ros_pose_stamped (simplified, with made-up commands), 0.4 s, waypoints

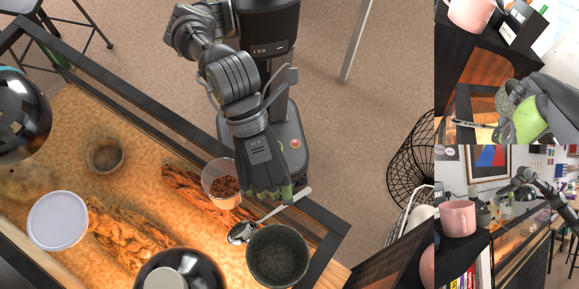R 599 -82 1402, 12 17 -98, 99 6 13, 17, tips 19 28 97, 20 73 98, 6 50 70, -12 46 64, -26 44 58. Camera 828 -160 2149, -40 -2 -92, 15 98 -9
pose: {position: {x: 0.5992, y: -0.0819, z: 1.4024}, orientation: {x: -0.679, y: -0.727, z: -0.103, w: 0.012}}
gripper: {position: 0.0168}
thumb: {thumb_x: 0.0186, thumb_y: 0.0281, thumb_z: 0.0971}
index: {index_x: 0.0200, index_y: 0.0725, index_z: 0.0976}
middle: {middle_x: 0.0064, middle_y: 0.0497, middle_z: 0.0702}
ring: {ring_x: -0.0118, ring_y: 0.0463, ring_z: 0.0637}
little: {little_x: -0.0259, little_y: 0.0436, little_z: 0.0580}

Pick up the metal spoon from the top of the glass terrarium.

pose: {position: {x: 0.5941, y: -0.0530, z: 1.3480}, orientation: {x: -0.548, y: -0.830, z: 0.059, w: -0.088}}
gripper: {position: 0.0172}
thumb: {thumb_x: 0.0187, thumb_y: 0.0279, thumb_z: 0.0971}
index: {index_x: 0.0204, index_y: 0.0727, index_z: 0.0981}
middle: {middle_x: 0.0064, middle_y: 0.0497, middle_z: 0.0704}
ring: {ring_x: -0.0118, ring_y: 0.0463, ring_z: 0.0638}
little: {little_x: -0.0251, little_y: 0.0439, little_z: 0.0574}
